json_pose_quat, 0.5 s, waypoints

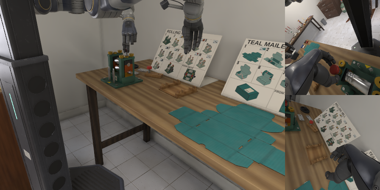R 375 -374 247, 0 0 -100, 94 35 0, 44, tips 15 17 124, 22 76 126, 4 76 126, -13 76 121, -27 78 109. L 409 -16 200, 1 1 -100, 76 65 1, 36, tips 16 -21 125, 24 -72 125, 7 -72 126, -10 -43 58, -22 -41 52. Base. Camera -405 -717 411, 74 54 -41, 59 -81 0
{"right": {"position": [0.375, -0.374, 0.247], "rotation": [0.001, 0.570, 0.821, 0.000], "gripper": 0.044, "thumb": [0.015, 0.017, 0.124], "index": [0.022, 0.076, 0.126], "middle": [0.004, 0.076, 0.126], "ring": [-0.013, 0.076, 0.121], "little": [-0.027, 0.078, 0.109]}, "left": {"position": [0.409, -0.016, 0.200], "rotation": [0.001, 0.421, 0.907, 0.004], "gripper": 0.036, "thumb": [0.016, -0.021, 0.125], "index": [0.024, -0.072, 0.125], "middle": [0.007, -0.072, 0.126], "ring": [-0.010, -0.043, 0.058], "little": [-0.022, -0.041, 0.052]}, "base": [0.000, 0.000, 0.000]}

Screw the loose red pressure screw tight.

{"right": {"index": [0.021, 0.077, 0.126]}, "left": {"rotation": [0.001, -0.042, 0.999, 0.003], "gripper": 0.037, "thumb": [0.015, -0.021, 0.125], "middle": [0.007, -0.073, 0.126], "ring": [-0.010, -0.041, 0.065], "little": [-0.022, -0.040, 0.058]}}
